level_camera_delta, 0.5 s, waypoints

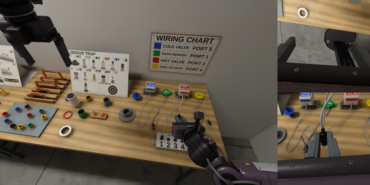R 184 512 300, -3 53 85, 100 3 2, 12. L -278 230 335, 0 100 0, 100 0 -7, 110. Base. Camera 716, 0 74 67, 100 0 0

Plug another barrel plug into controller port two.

R476535482526499499488 L500500500 B500500500
